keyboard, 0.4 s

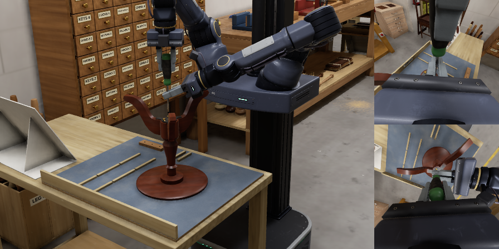R -78 427 1578, 0 100 1, 99 0 -14, 30. L -82 521 1579, -89 42 17, 18 -2 98, 5. Base. Camera 848, -1 37 93, 100 3 0

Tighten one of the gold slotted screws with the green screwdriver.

R> f1 e12 x29 L> a1 z11
